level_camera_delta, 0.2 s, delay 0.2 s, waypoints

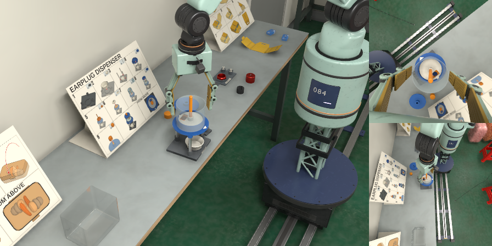R 27 949 1292, 0 100 0, -97 0 -24, 126. Base. Camera 1141, 0 62 78, 100 0 0

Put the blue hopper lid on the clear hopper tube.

R500444501500500500500 B500500500
